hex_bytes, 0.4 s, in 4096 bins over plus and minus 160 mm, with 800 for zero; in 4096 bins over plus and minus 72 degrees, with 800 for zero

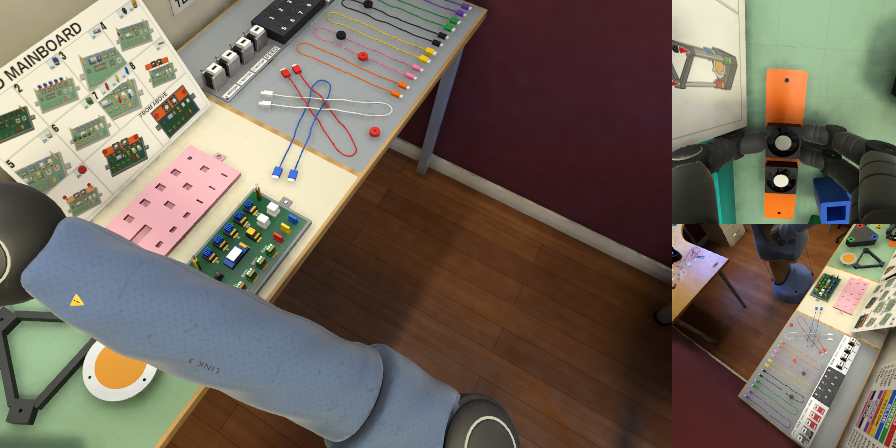R -713 874 68, -1 100 0, 85 1 -53, 37, tips 0 -31 158, 15 28 160, -15 28 160. Base. Camera 1618, 2 85 52, 100 -3 0

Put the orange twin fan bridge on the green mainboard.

7FA7FE7BB800800800DC58008347EF8007DB7F78007D97F7800800800
